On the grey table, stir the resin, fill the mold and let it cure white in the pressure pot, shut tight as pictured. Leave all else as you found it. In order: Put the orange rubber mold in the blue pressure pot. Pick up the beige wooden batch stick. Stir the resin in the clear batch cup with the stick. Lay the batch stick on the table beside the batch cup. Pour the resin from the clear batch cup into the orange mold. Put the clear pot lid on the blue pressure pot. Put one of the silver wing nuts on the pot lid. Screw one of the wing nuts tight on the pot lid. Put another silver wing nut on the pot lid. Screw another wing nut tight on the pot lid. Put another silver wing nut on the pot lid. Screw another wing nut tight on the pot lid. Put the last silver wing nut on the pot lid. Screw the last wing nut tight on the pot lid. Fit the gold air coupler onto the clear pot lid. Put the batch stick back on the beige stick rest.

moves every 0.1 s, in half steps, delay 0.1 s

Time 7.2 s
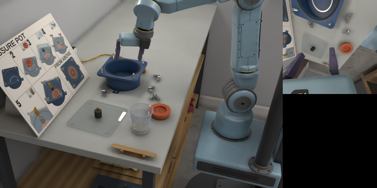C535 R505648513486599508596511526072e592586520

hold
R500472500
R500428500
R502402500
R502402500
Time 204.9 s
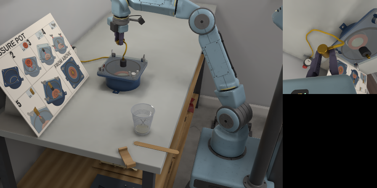C535 R484661574499600506563505422021e565623553

R448492503519450480500
R449492497521450480500
R457492488520450484500
R466492478521450486500
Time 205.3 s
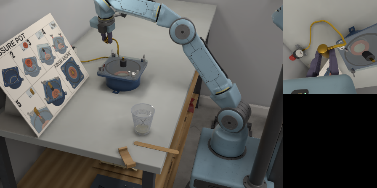C535 R474660574508598519585503448021e547633550

R475494466525450489500
R483494457526450494500
R492494455525450497500e539466482
R498496454525450499500
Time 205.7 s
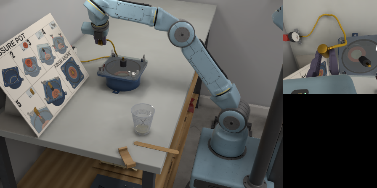C535 R468658566503591541599502488021e544633543

R508496463525450506500
R515496469525450510500
R523494479522450513500
R526496483521450517500
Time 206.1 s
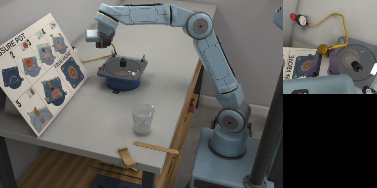C535 R470658559481582555596505526021e558623540

R532494485520450519500
R533496483521452517500
R530496484519454515500
R528496484517456514500
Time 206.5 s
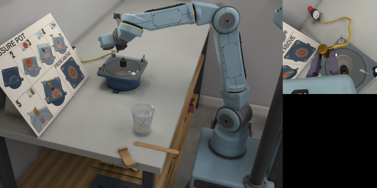C535 R477657555451568554580509560021e580614535

R528494486519456516500
R528494484519458516500
R526496485517460514500
R521494486514466511500
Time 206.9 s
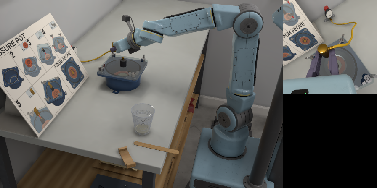C535 R482657552431556545558507581021e597610520

R519496488512470509500
R519496488512470509500
R516504491510476508500
R511516494507484508500
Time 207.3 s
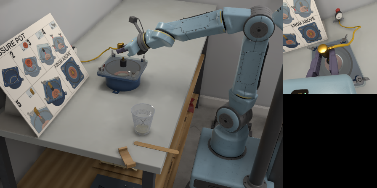C535 R487656550417547531537502593021e605610513

R505518497503492503500
R502508500502496500500
hold
hold
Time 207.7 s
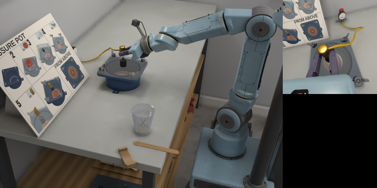C535 R488658549413543526529500596021e607610514

R502506498
R504510499500500502500
R504512499
R504512499
